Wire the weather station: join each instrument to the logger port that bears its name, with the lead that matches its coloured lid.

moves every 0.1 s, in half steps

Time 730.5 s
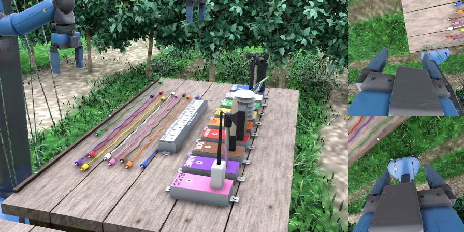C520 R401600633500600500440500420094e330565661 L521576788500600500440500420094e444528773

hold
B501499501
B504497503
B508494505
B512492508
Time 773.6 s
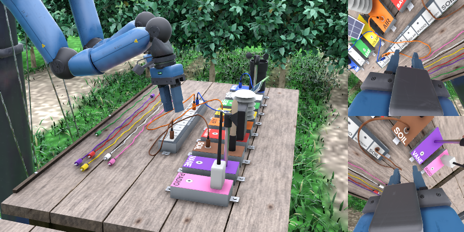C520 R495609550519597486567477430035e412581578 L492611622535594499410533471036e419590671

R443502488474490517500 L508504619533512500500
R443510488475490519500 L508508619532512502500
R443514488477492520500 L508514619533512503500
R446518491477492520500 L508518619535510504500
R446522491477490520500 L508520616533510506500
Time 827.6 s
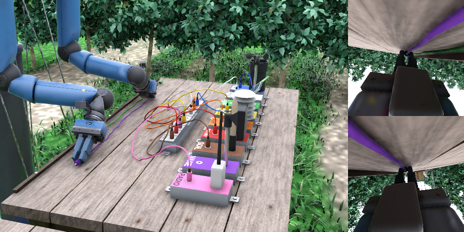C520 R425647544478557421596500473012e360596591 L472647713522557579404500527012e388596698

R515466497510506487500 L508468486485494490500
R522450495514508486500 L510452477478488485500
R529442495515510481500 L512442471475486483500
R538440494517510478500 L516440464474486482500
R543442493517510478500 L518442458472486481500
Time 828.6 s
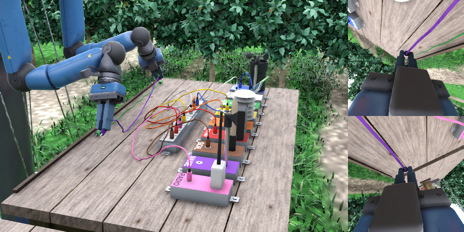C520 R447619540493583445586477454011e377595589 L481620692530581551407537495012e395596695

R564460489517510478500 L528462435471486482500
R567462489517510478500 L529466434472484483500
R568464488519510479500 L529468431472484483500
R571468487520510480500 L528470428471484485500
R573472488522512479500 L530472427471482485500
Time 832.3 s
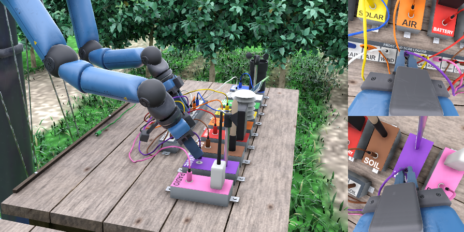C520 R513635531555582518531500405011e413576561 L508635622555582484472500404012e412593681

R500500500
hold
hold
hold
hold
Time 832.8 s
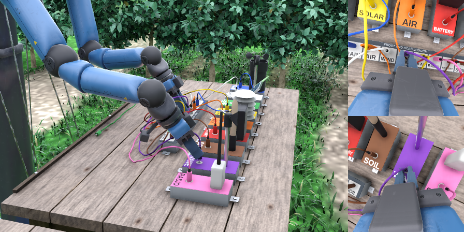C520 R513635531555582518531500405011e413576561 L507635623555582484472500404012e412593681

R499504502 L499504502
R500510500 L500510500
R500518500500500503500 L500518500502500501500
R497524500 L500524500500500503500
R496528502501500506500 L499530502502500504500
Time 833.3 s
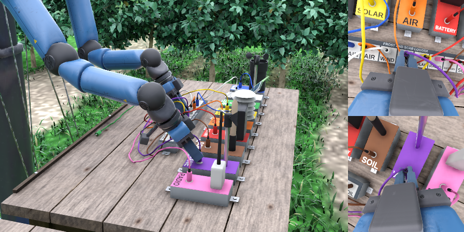C520 R513637531555582518530500405012e414574561 L507637623555582484472500404012e412593681

R496532502 L496534502504500508500
R498532503502498507500 L496536502
R496530502503498510500 L499532502504500508500
R496530502501500508500
R496526502 L499530502
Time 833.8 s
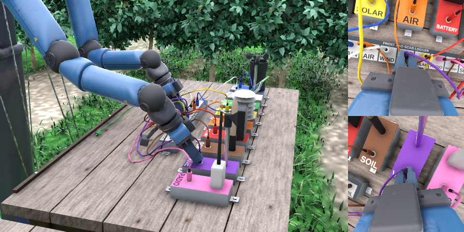C520 R513638531554582518531501405012e416573560 L507638623555582485472501404012e413593681

R499512502500500503500 L500514500501500506500
R500500500500500500500 L500500500499500502500
R500496500500500500500 L501496498498500499500
hold
R500496500498500499500
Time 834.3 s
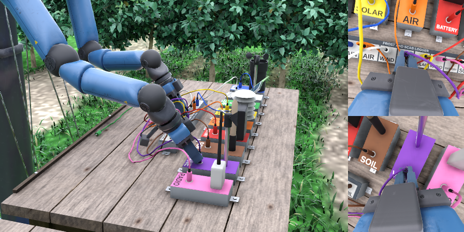C520 R513638531554582518531501405011e414575561 L507638623555582484472500404012e412594681

hold
R500496500500500500512 L501496498498500499512
hold
hold
hold
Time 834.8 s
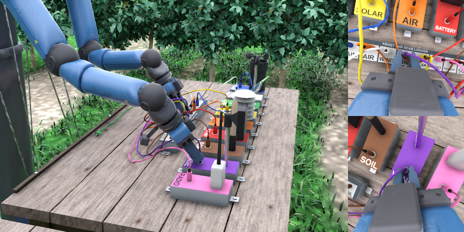C520 R514637530554582518531500405023e414575561 L508637622555582484472500404024e412593681

hold
hold
R497498500 L499496502502502501500
R491478498493496502500 L491476505509506502500
R482456496487494507500 L483452509516512502500
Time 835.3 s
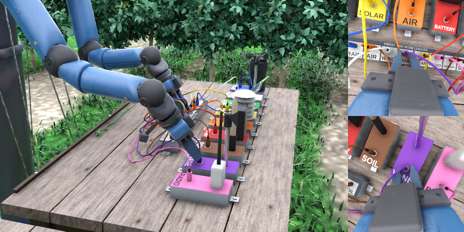C520 R512634530553583516532497405023e413576562 L506634623554583486469504405024e412593681

R471438498480492512500 L472436516522518502500
R458430498478488515500 L467428525526520503500
R453430499475488516500 L466430534529522505500
R448438502475488516512 L469438539531522506512
R443446504474488517500 L470448545532522505500
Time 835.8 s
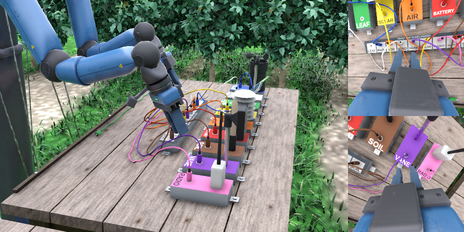C520 R500616530540592500543482412023e409580567 L498615632549587497450526417024e411593681

R438456505475488519500 L469456549530522504500
R432462505475488519500 L468466556529522505500
R430468508474488517500 L469472562531522506500
R427478512475488519500 L469478565531522506500
R426484510475488519500 L470486568531520506500
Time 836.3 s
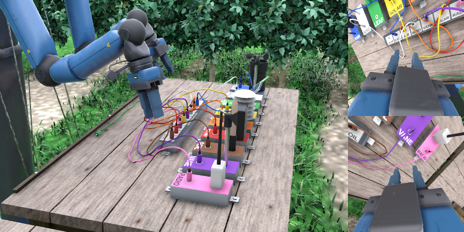C520 R481607532525595481557470423035e402586573 L489607648546588512433543440036e408594684

R424490509475488519500 L471494569531520506500
R423498511475488519500 L472500572529520508500
R422504512477488520500 L472504572531520509500
R422506512477488520500 L470508573531520509500
R423510513478490521500 L470510571530518511500
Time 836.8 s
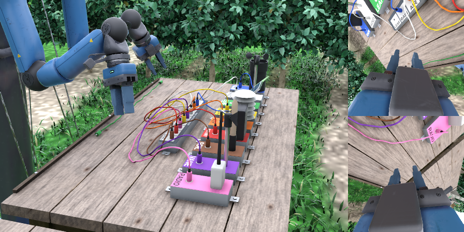C520 R459607535512591461570465438035e389592582 L481608668543586528420551469036e399596692

R425512512478490521500 L471512569530518514500
R427514512480490522500 L471514566530518514500
R429518513481492524500 L471516563530516514500
R433520514483492522500 L473516560530514516500
R436520513483492522500 L474516556529512518500
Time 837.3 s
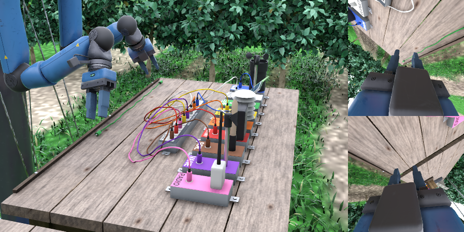C520 R441611539499585447581470450035e372596589 L474612685538582544411544494036e390596698

R439520513483494525500 L475518551529512518500
R442522513483494525500 L474520549531512519500
R446524514486494524500 L476522547531512519500
R449526513486494524500 L477522543528510519500
R453528511486494524500 L478524538528510519500
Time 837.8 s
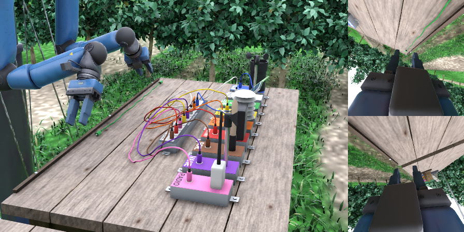C520 R424618543483572433590484460035e359596592 L466618699529572564404524516036e383595702

R456528511486494524500 L480526535530510521500
R460528512486496524500 L482526532530510521500
R466528511486496524500 L483526528528510519500
R477522507490496520500 L488522519522508515500
R486514504493498512500 L493514509515506510500
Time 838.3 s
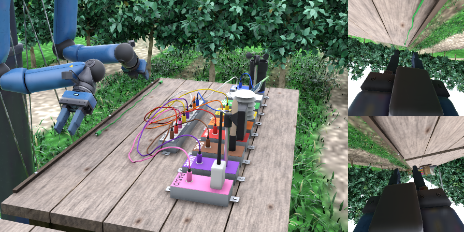C520 R415625545472559424594499465035e352595592 L462625706524558578404502528036e381594704

R492506504497500508500 L496506505
hold
R500500500 L500500500500500500500
hold
hold
B500505500
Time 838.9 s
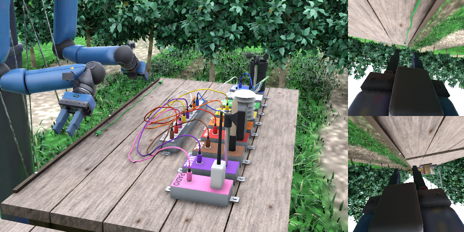C520 R415626546471557423594501465035e352595591 L462625707524557579404500529036e381594704

B500514500
B500525500
B499534500
B499542501
B499547501
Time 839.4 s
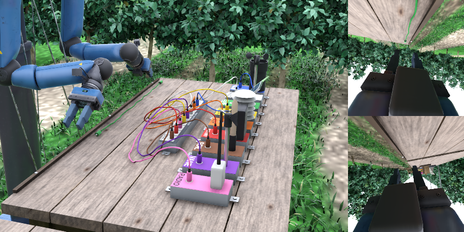C520 R419626562471557423594501465035e356595606 L466625724524557579404500529036e385594718

B499551500
B499552500
B500552501
B500550501
B499547500
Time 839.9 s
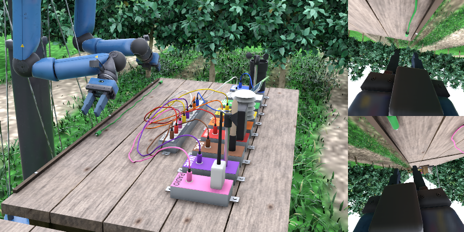C520 R428625591471557423594501465035e364595633 L474625752523557579404500529036e392594746

B499542500
B499535500
B500526500
B500516500
B500506500
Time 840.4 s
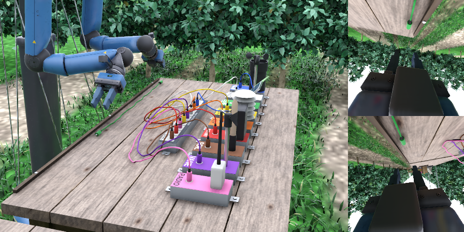C520 R432625606471557423594501465035e368595650 L478626767523557578404500529036e397594763

hold
hold
hold
hold
hold
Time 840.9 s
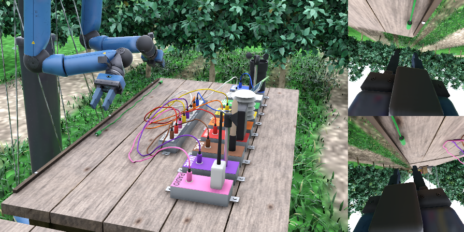C520 R431625604471557423594501465035e368595650 L478625766524557579404500529036e397594763

hold
hold
hold
hold
R498522493500496500484 L504522508500500500484
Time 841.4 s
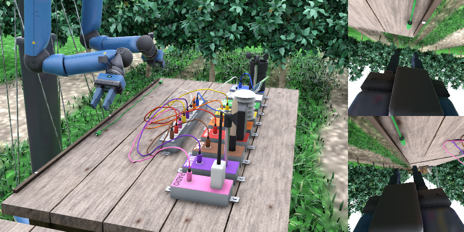C520 R431626604472558423594500466035e368595650 L478626766524557579404500529036e397594763

R497546485500492500500 L508546516
R495554483500490500500 L506554518
R497550485500490500500 L508552516
R497544490 L505544509
R498538496 L502536501
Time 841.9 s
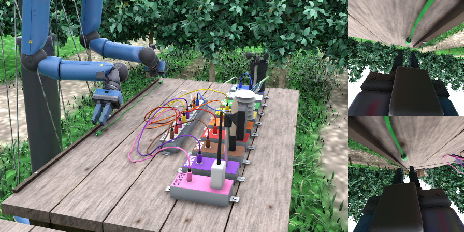C520 R430640601477557421596501472019e365594651 L480640770523557579404500528020e397594762

R500530500 L498530499
R502524501 L500524500
R502520501 L500522500
R500520500 L500520500
R500514500 L500514500
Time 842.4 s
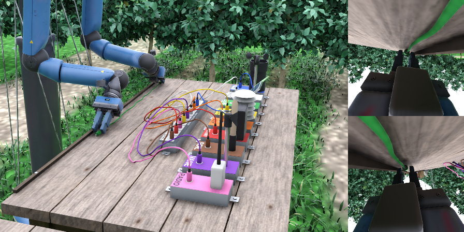C520 R431646601477557421596501472019e366595651 L480646770524557579404500529020e398595761

R500508500 L500508500
hold
hold
R500500500500500500480 L498500499500500500480
hold
L500500500
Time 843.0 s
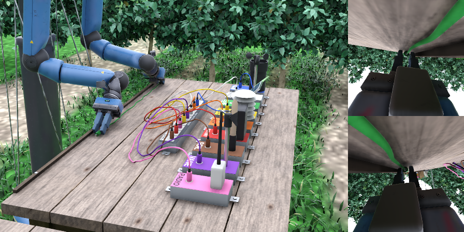C520 R431647601477557421596501472013e366595651 L480647770524557579404500529020e398595761

hold
hold
hold
hold
hold
R505486504505504491500 L505484494491498498500
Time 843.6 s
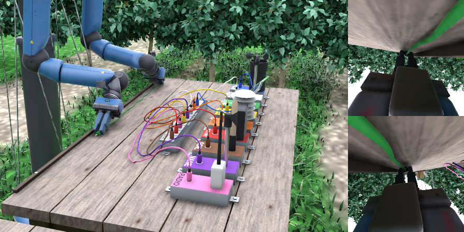C520 R431647601477558422596500472011e366595651 L480647770523558578404500528012e398595761

R513468510509506482500 L511468486485496496500
R523454516510510475500 L519454476481496492500
R530446521512512471500 L525446469475496490500
R537444527514512470500 L531442461472494491500
R542446531515512468500 L536444454473494492500
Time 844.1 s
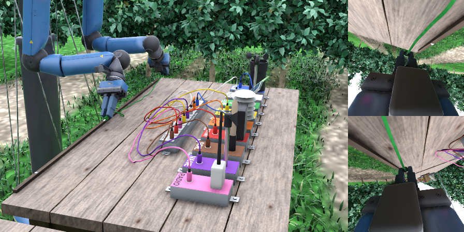C520 R439633607487571431590479461011e366595651 L487633761525572564403514522012e400595760

R548448533515512468500 L540450450475496490500
R551452535515512468500 L545452446473496489500
R554456538515512468500 L547454443472496491500
R559458539516512470500 L548456439472494491500
R563460542516514470500 L552460434472494491500
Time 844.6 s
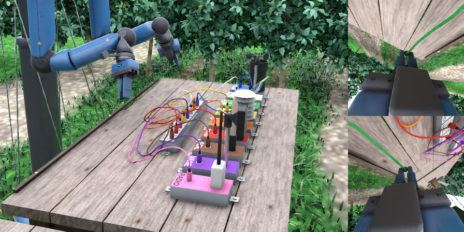C520 R454620617503582443575460447011e375596650 L499620745530584545405528512012e412596753

R564464545515514471500 L554462431471496492500
R567466548515514471500 L557464428472496493500
R570466550516514470500 L559466425472494493500
R573468553518516471500 L559468422471492495500
R574472555518516474500 L560470420470492496500
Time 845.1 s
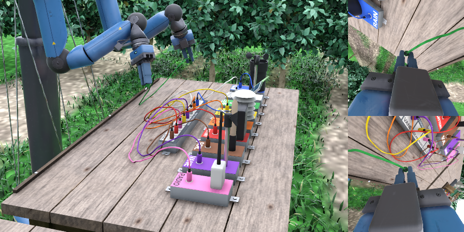C520 R471612630518587453555452432011e389596651 L514611726533591525406534499012e431593744

R575476559520518475500 L563474417468494498500
R575478559520520475500 L561476416470492499500
R575482559520520475500 L560480417470492499500
R574486558521520476500 L559486419469492501500
R569492557522520479500 L557494421470490502500
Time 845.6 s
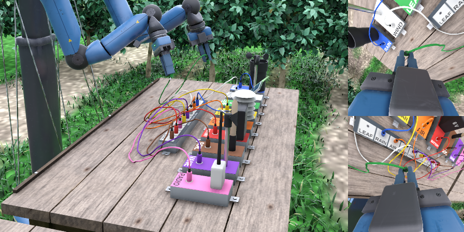C520 R495606648532589466527458414011e405593655 L533605701532595499407531481012e449586735

R567498558522520479500 L555500424470490502500
R564506555522522479500 L551508426469492504500
R560514550522522479500 L549516432469490504500
R555524546523522480500 L544526438469490504500
R551534542522522482500 L540536443471490505500
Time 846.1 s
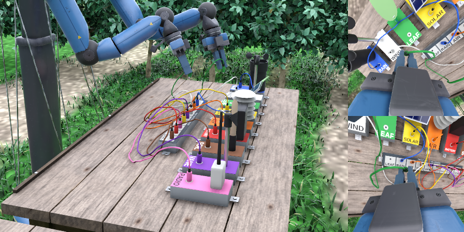C520 R512610662543588477500474403012e414589658 L546609681529592475408519465012e460578730

R544544537522522482500 L537546450471490505500
R538552532520524480500 L531556458471490505500
R531564529520524480500 L524566466471488505500
R523570523522522482500 L518572474472488503500
R513560513517518485500 L510562485478492503500
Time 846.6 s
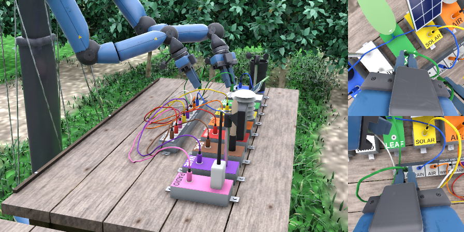C520 R521626670553583483476496403012e414589659 L554626670528584454412503452012e464575730

R505546507510512490500 L503546492486494502500
R499526502507506495500 L500526497493496499500
R497508500
hold
hold
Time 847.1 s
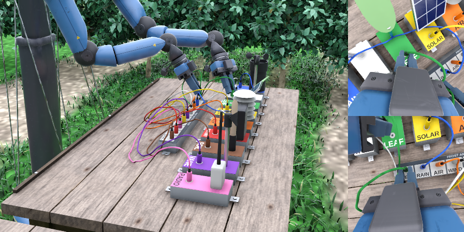C520 R521631671555582484472501404011e412590659 L554630670529582450413500450012e464576731

hold
hold
R501512498498500499500 L500514500
R503522500 L500524500
R500522500 L500522500
R500518500 L500518503
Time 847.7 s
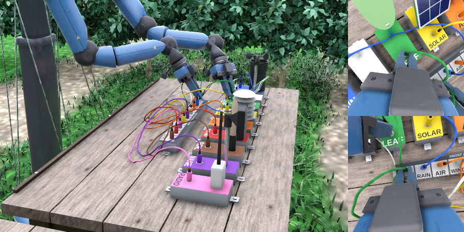C520 R522635671555582484472500404011e412590659 L554635670528582450413500450012e465575731

R497522500 L499520502502500501500
R497524500500498503500 L497524500502500504500
R496528499499498507500 L496528502503500505500
R496532499500500510500 L495534503
R497528498 L495536503505502507500
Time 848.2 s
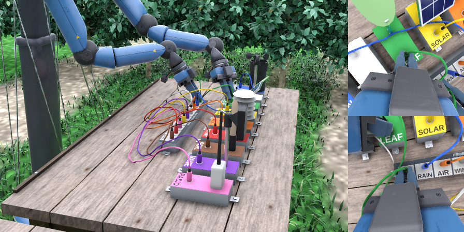C520 R521638671555582484472499404012e413590659 L554638670529582450413500450012e466574730

R497530498501500508500 L495530503
hold
R497528498 L495528503
R498514499501500506500 L496514502502500504500
R501498498500500500500 L500500500500500500500
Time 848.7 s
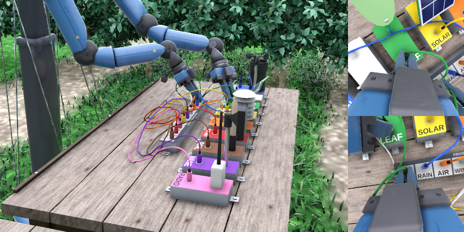C520 R521638671555582484472500404012e413590659 L554638670528582450413500451012e466574730

R501496498 L500496500
R501494498 L500496500501500498500
hold
hold
R500494500500500497512 L500496500500500500512
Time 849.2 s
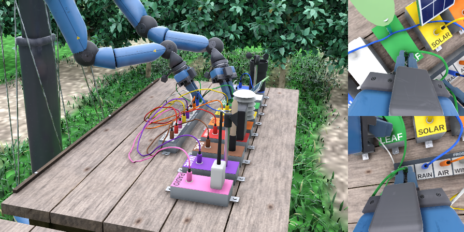C520 R521638671555582484472500404012e412590659 L554638670528582450413500451012e465575730

hold
hold
hold
hold
hold
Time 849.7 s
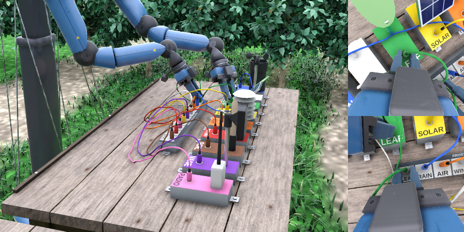C520 R522637671556582484472500404024e412590659 L554637670528582450413500451024e465574730

R496490502 L498490503
R489468504 L495470509
R481442505 L492448514
R474422507 L486428517
R470412509 L481416521
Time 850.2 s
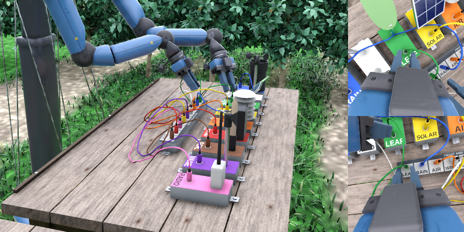C520 R518625672556581484472500404024e410591659 L552626673528582450413500451024e462578733

R467412510 L480412522
R463416512500500500516 L476414524499500502516
R459422511 L467418525
R449434513 L453428527
R435452518 L436446526
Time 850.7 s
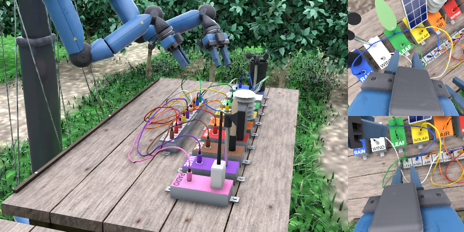C520 R507603675556581484473500404028e407592660 L544603680528582450413500450040e457582736

R435470518 L434464522
R448482515 L446478516
R470490509 L468492508
R489498504 L489500501
R500502500
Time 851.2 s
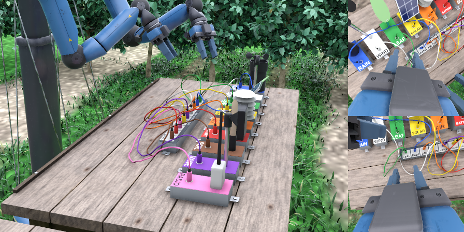C520 R495598679556581484472500404040e401593660 L532598684528582450413500451040e449586739

hold
L500500500501500498500
hold
L497498500500500500500
hold
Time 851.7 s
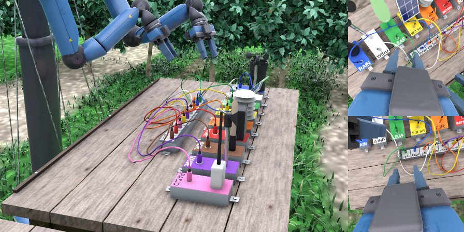C520 R495598678556581484472500404040e401593659 L532598683529582450413500451040e449586739

hold
hold
hold
hold
hold
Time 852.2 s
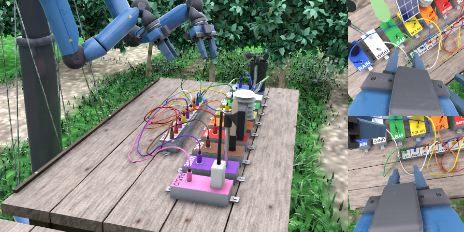C520 R495598678556581484472500404040e401593660 L532598683528582450413500451040e449586739

hold
hold
hold
hold
hold
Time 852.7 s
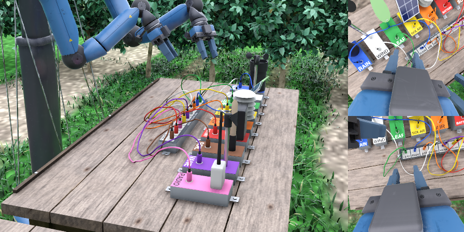C520 R495598678556581484472500404040e401593660 L532598683528582450413500451040e449586739

hold
hold
hold
hold
hold
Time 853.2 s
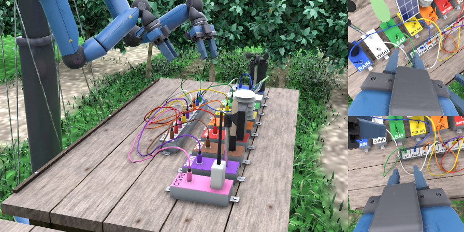C520 R495598678556581484472500404040e401593660 L532598683528582450413500451040e449586739

done
